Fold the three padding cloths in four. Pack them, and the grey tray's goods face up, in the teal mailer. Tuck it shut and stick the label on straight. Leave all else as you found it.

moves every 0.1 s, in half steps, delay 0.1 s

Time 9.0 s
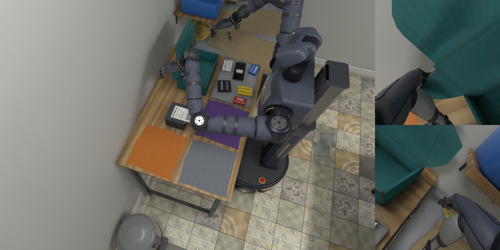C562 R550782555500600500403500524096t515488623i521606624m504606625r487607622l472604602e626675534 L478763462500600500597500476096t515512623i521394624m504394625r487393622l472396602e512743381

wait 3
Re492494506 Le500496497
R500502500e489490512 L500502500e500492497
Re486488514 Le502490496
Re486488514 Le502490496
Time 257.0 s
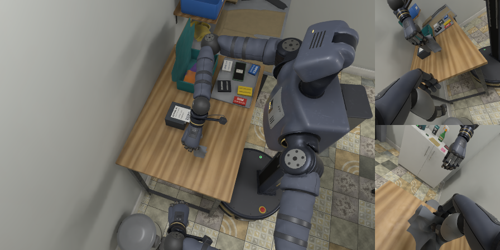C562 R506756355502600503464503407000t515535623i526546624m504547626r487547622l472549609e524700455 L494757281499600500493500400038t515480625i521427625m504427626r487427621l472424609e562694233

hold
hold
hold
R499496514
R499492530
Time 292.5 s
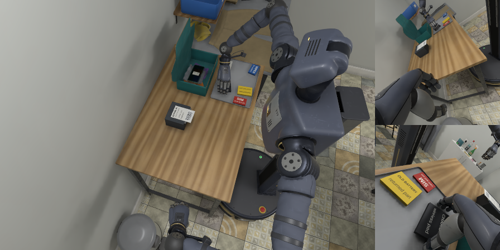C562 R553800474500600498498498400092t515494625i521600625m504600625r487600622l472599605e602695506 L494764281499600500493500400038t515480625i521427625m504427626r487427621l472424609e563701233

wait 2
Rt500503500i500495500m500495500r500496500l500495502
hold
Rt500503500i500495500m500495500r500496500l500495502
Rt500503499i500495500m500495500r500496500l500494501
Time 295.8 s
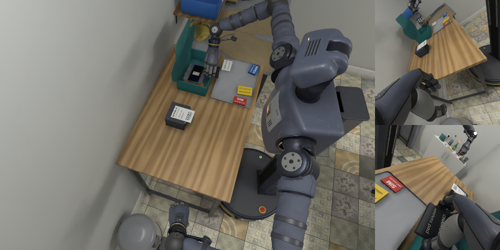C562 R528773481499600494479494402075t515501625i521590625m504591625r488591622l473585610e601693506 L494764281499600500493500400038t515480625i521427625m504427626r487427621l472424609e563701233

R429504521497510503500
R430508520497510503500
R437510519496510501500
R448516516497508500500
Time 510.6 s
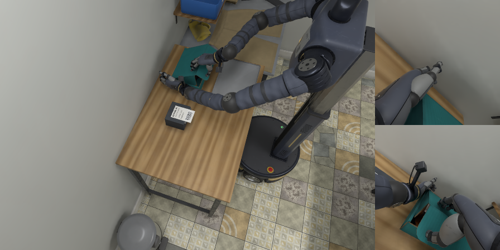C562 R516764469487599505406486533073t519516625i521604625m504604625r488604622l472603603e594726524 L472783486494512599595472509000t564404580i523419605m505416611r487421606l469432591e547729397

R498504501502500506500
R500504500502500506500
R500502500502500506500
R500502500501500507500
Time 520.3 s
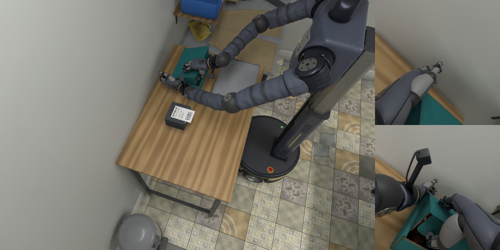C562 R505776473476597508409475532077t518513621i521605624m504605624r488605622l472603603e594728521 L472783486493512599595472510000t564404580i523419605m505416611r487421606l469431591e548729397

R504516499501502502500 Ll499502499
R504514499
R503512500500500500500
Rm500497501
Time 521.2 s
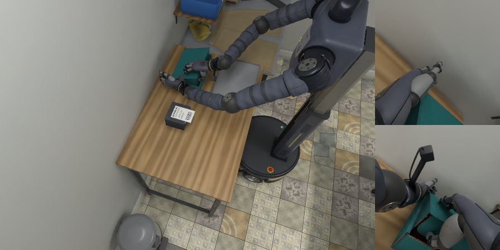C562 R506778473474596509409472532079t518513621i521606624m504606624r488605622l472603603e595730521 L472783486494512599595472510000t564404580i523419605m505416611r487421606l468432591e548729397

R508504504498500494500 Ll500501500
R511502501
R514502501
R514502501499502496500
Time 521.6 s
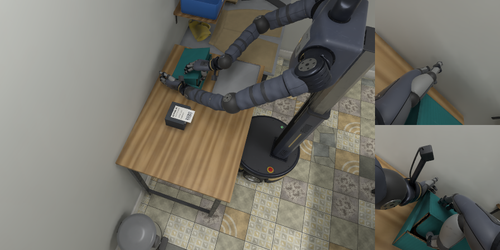C562 R508778473475596509409474531080t518513621i522607623m505608624r488605621l472603603e596730522 L472783486493513599595471510000t564404580i523419605m505416611r487421606l468432591e548729397

R513500500 Ll500499500
R513500497499500496500
R513500497
R513500497497500497500
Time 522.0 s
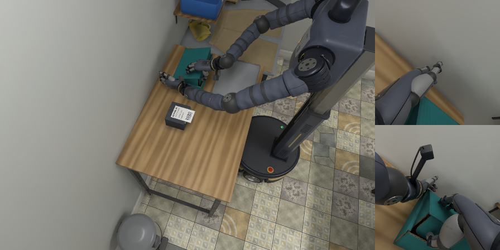C562 R511777472477597508408475531080t518513621i522607623m505608624r488605621l472603603e597731523 L472783486493513599595471510000t564404580i523419605m505416611r487421606l468432591e548729397

R512500495
R512500495499502496500
R512502495e498498501
R512502495e498498504
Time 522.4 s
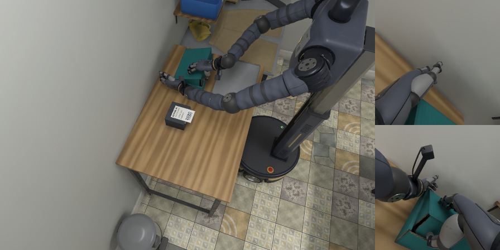C562 R513777471478597508408477532079t518514621i521607623m504608624r488605621l472603603e597731523 L472783486493513599595471510000t564404580i523419605m505416611r487421606l468432591e548729396

R512502495
R513504497t500502499
R513506497497500497500
R510508497t500502499
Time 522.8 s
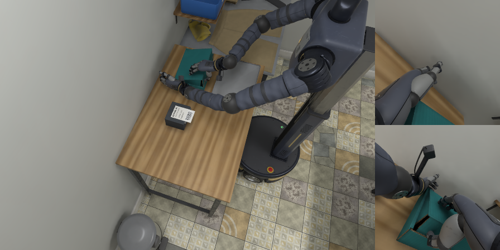C562 R516778471479598507408478532077t518515620i521606624m504607624r488605621l472603603e598731524 L472783486493513599595471510000t564404580i523419605m505416611r487421606l468432591e548729396

R510508497t500502499m500496501
R510510497500500497500t500502499
R510510497t500502499
R509510495
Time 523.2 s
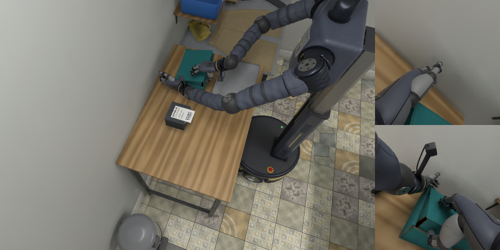C562 R517779470480598507408479532075t518517619i521606624m504607625r488605622l472603603e599732524 L472783486493513599595471510000t564404580i523419605m505416611r487421606l468432591e548729396

R507510496499500498500
Ri500499501
hold
Ri500498501
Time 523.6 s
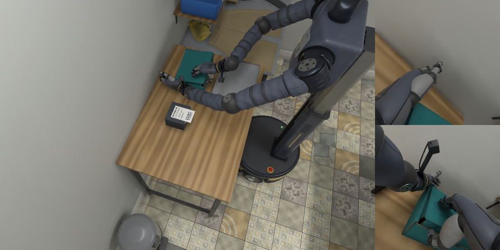C562 R518780470480598507408479532074t518518619i521605624m504607625r488605622l472603603e599733524 L472783486493513599595471510000t564404580i523419605m505416611r487421606l468432591e548729396

R500500500500500500500i500499500m500498500
R503502500i500500499m500499500
R503504500t500499500i500502499m500501500r500502500l500501499
R503506500t500497500i500504498l500502499
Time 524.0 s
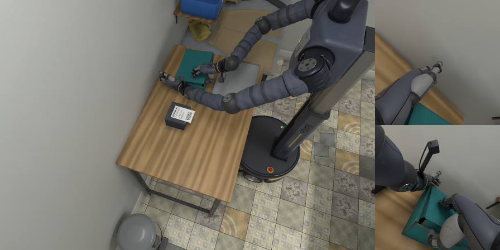C562 R518781470480598507408479532074t518517619i521605625m504607625r488606622l472602603e599733524 L472783486493513599595471510000t564404580i523419605m505416611r487421606l468432591e548729396

R502506499t500496501i500506498
R502506499t499488503i500504498
R500506500t499476504i500502499m500499500
R500508500t498478503i500499500m500497501
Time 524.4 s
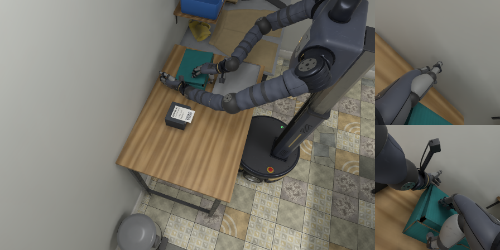C562 R519782470480598507408479532094t517498623i521606624m504608624r488607621l472605602e600734523 L472783486493513599595471510000t564404580i523419605m505416611r487421606l468432591e548729396

R500508500
R500506500i500501500m500497502
R501506502t499497500
R503508500m500497501
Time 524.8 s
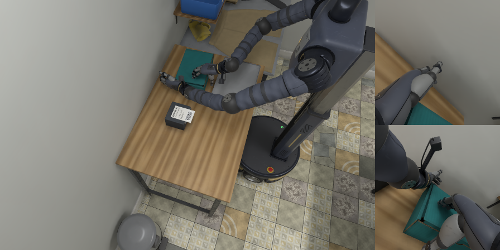C562 R519783470480598507408478532096t515488623i521606624m504608625r488607622l472605602e600734523 L472783486493513599595471510000t564404580i523419605m505416611r487421606l468432591e548729396

R500508500
R500508500
R500506500m500496501
R500506500i500499500m500496501
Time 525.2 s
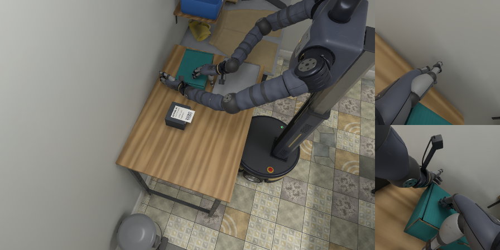C562 R519784469480598507408478532096t515488623i521606624m504608625r488607622l472605602e600734523 L472783486493513599595471510000t564404580i523419605m505416611r487421606l468432591e548729396

R500508500m500495501
hold
R498506501
R498508501
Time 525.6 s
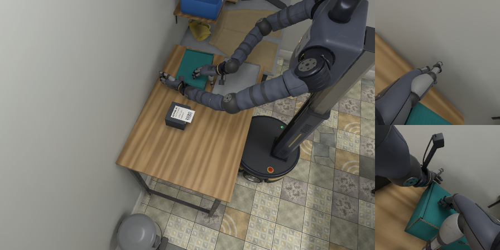C562 R519784469479598507408478532096t515488623i521605624m504607625r488607622l472605602e600735523 L472783486493513599595471510000t564404580i523419605m505416611r487421606l468432591e548729396

R501510502m500495501
hold
hold
Rm501493501
hold
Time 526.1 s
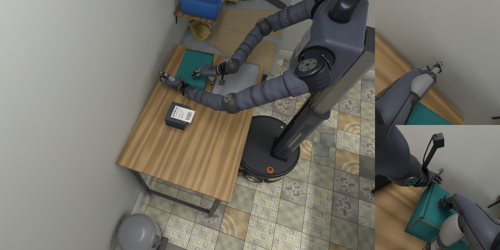C562 R519785469478597508408477532096t515488623i521605624m504607625r488607622l472605602e601735522 L472783486493513599595471510000t564404580i523419605m505416611r487421606l468432591e548729396

hold
hold
Rm500493502
hold
Rm500492502
hold
hold
Rm501491502
hold
hold
hold
R500508500m500491502
hold
hold
Rm501491502
hold
Rm501490502
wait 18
Rm500490501
hold
hold
hold
Rm501490502
hold
hold
hold
hold
hold
hold
hold
hold
hold
hold
hold
hold
R503506500 L499500498
R503498500m500489502 L498492491
R503486500 L496480483
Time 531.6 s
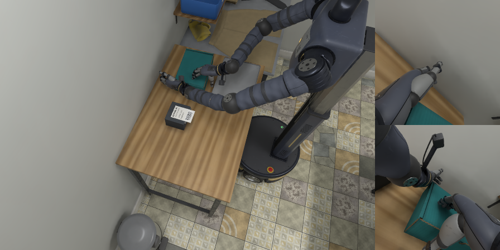C562 R519784470479597507408478532096t515488623i521605624m504605626r488607622l472605602e601735523 L472783486493513599595471510000t564404580i523419605m505416611r487421606l468432591e547729395

R503472500m500491502 L494470474497500503500
R501460502499498498500m500498501 L494462465495500507500
R501458504499494498500m500507499e490480519 L498458460490500513500
R501460510500492497500m500509498 L505456459486500520500
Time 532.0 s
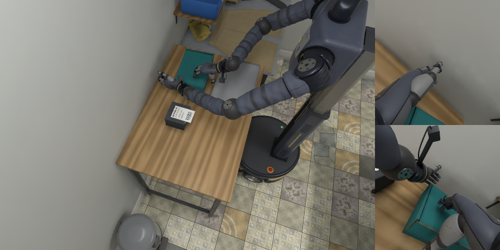C562 R519777470480598506407479531096t515488623i521605624m504598627r488607622l472605602e600732525 L470775479492516598597477511000t564404580i523419605m505416611r487421606l468432591e549730384

R499464517502492499500m500508498 L512456458484500524500
R497470521500494500500 L516460457484500527500
R497476524499492498500 L518464456484500527500
R496480527499492498500 L518468456482500526500
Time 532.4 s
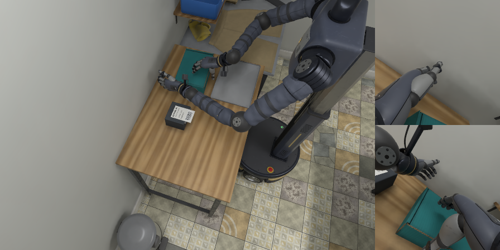C562 R519771474481598505405480525096t515488623i521605624m504606625r488607622l472605602e599729531 L473767470489527596599496513000t564404580i523419605m505416611r487421606l468432591e562741376

R495486525500492497500 L518474456481498524500
R493490522500490497500 L519478458481496524500
R491494521502488499500 L520482459481496524500
R490496522500486500500 L520484462480496522500
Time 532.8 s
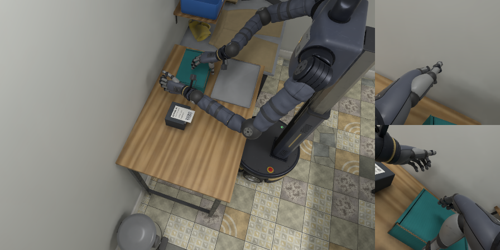C562 R518768478482598505404481519096t515488623i521605624m504606625r488607622l472605602e600726536 L476763461482537591598514514000t564404580i523419605m505416611r487421606l468432591e574747371

R488498523500486497500 L520484462478494521500
R485496523500486497500 L520486462478494521500
R484496521500486497500 L522488461478494521500
R481498521499488498500e498480520 L522488461478494521500
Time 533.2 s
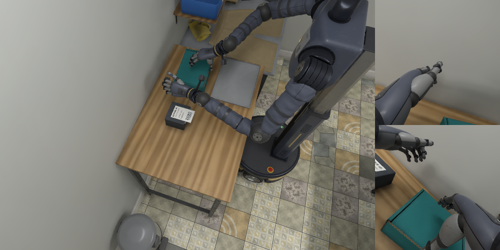C562 R514768484484599503402483507096t515488623i521605624m504606625r488607622l472605602e601723541 L481760451470549582593534514000t564404580i523419605m505416611r487421606l468432591e584751369

R480496522499488498500 L523488462480494520500
R481496524500486497500 L523490462478494521500
R481498521500486497500 L526492462478494521500
R480498522499486498500 L527494464478494521500
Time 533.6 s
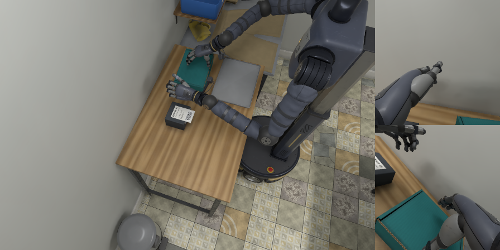C562 R511767488485599501401485499096t515488623i521605624m504606625r488607622l472605602e600719544 L485759443460555573587548512000t564404580i523419605m505416611r487421606l468432591e593754367

R481498524499486498500 L527494464478496521500
R481498524502486499500 L527496464478496521500
R484500524502486499500 L529498463478494521500
R485500523500486497500 L530502461478492521500
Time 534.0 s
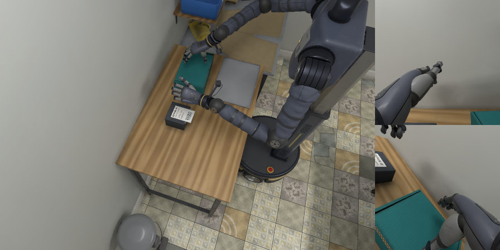C562 R507767493486599500402486488096t515488623i521605624m504606625r488607622l472605602e600715547 L490758435448558562578563506000t564404580i523419605m505416611r487421606l468432591e603755365

R485500526500484497500 L531504463477492519500
R485500526500484497500 L533506464477492519500
R485498526500484497500 L534508463477492519500
R485500526500484497500 L534512463479492518500
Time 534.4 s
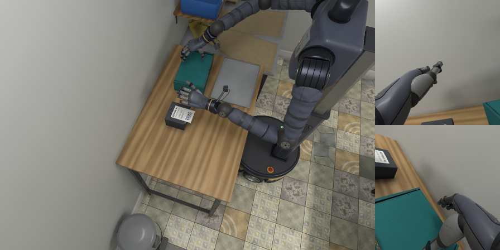C562 R504767498489599499403489477096t515488623i521605624m504606625r488607622l472605602e599711549 L496758426436559549567574499000t564404580i523419605m505416611r487421606l468432591e616755365

R486500527499484498500 L536514462479492518500
R486500527499484498500 L537518463476492518500
R488498526500484497500 L535516467477492517500
R488498520500486497500e492484499 L531514471482492516500
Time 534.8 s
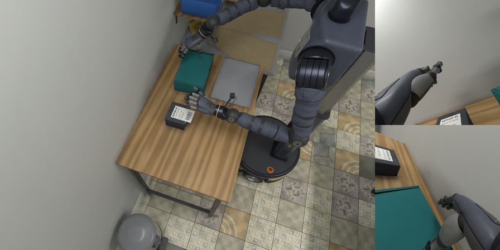C562 R500767504491600497407491464096t515488623i521605624m504606625r488607622l472605602e598708549 L505762416424556533555582488000t564404580i523419605m505416611r487421606l468432591e628755369

R492500515499490498500e492486499 L525514476486494512500
R493500511500494500500e497494500 L518512484491496508500
L509506492
R500500503
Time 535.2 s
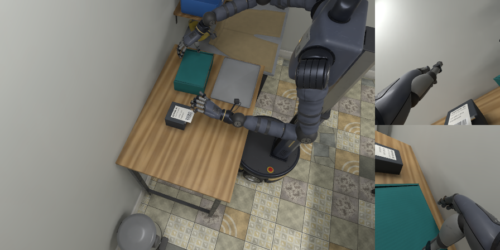C562 R499767507492600496409491459096t515488623i521605624m504606625r488607622l472605602e597707549 L508764412420553527550585484000t564404580i523419605m505416611r487421606l468432591e635754372

L500500500500500500500
hold
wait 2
Lt506507505i500498505m500499501r500501500
Lt512533522i500490515m501497504r500509497l500503500
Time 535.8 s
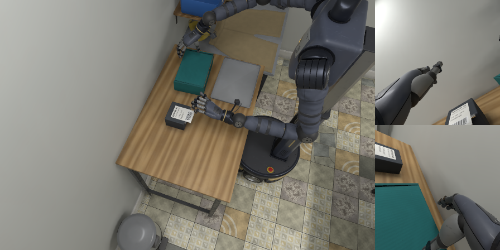C562 R499767507492600496409491459096t515488623i521605624m504606625r488607622l472605602e597707549 L508764412419553526550585483000t568409583i523418609m505415612r487422606l468432591e635754372

Lt498564538i500480517m501487510r501525486l503514496
Lt463585538i500482512m501485511r503534471l507525482
Lt442575521i500486503m501486508r503527467l509524475
Lt457544506i500498502r502513476l508514476
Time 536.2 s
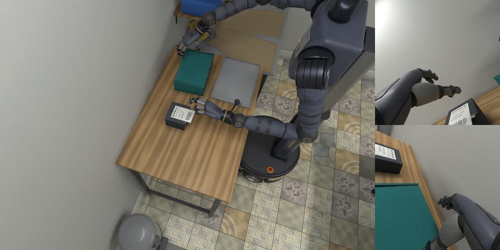C562 R499767507492600496409491459096t515488623i521605624m504606625r488607622l472605602e597707549 L508764412419553526550585483088t530499626i524395624m506398624r490458574l476459570e635754372

Lt476516499i500501501m501494502l506504486
Lt492508498i500499500m500497501r500501496l502501494
Lt495505498i500498499r500500498l501500498
hold
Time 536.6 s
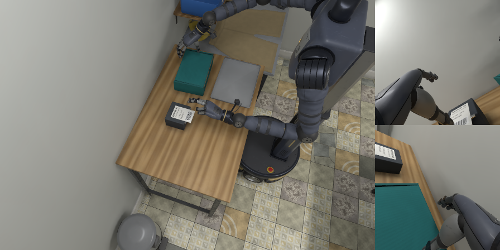C562 R499767507492600496409491459096t515488623i521605624m504606625r488607622l472605602e597707549 L508764412419553527550585483096t516511624i524395624m506394625r490460567l479461560e635754372

hold
hold
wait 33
L503504497t500488502i500512502m500507500
L505508493501500502500t500482502i500517502m500512500
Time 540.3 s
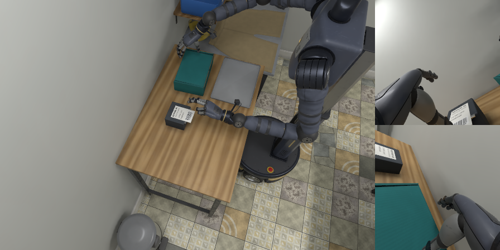C562 R499767507492600496409491459096t515488623i521605624m504606625r488607622l472605602e597707549 L509765412419553527550585484091t515506624i524401625m506398625r490460566l479461560e635754372

L506516492501500504500t500484501i500515501m500512500
L509522489501500504500t500489500i500511500m500512500
L511526488501500504500t500488500i500510500m500512500
L509528489502500506500t500486500i500511500m500512500
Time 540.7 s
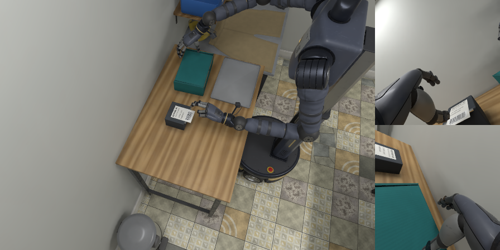C562 R499767507492600496409491459096t515488623i521605624m504606625r488607622l472605602e597707549 L510768410418550527548586484062t515490625i524416626m506412625r490460566l479461560e637754373

L508530494502502506500t500488500i500511500m500512500
L505532496502502506500t500492500i500506500m500512500
L500534497501500504500t500498500i500506500m500505500
L497536500501500504500t500498500m500505500
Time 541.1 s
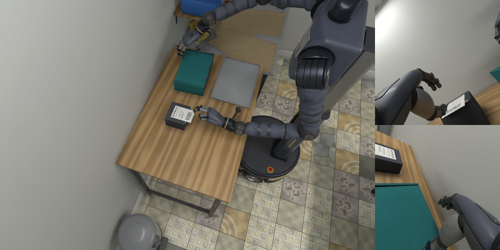C562 R499767507492600496409491459096t515488623i521605624m504606625r488607622l472605602e597707549 L511775409416546528544589485038t515479625i524426626m506426625r490460566l479461560e636755376

L496534501501500504500t500497499i500504499m500502499l500500499
L494534502501500504500t500499500i500501500m500503500
L493530504501500504500
L488524505501500504500
